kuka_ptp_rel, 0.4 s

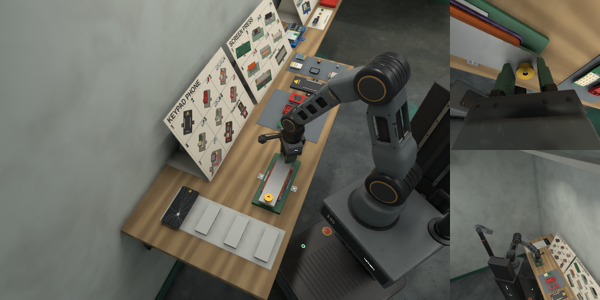R joints 74 20 131 0 29 125, 154 -320 51, 0 0 -100, -31 -95 0, 42. Torso joints 513. Base. Camera 701 209 1035, -29 -54 -79, -86 50 -2

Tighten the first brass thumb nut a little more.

PTP_REL {A1 -5.16, A2 -5.12, A3 1.31, A4 -0.04, A5 3.80, A6 -9.10}
GRIP(44.8)
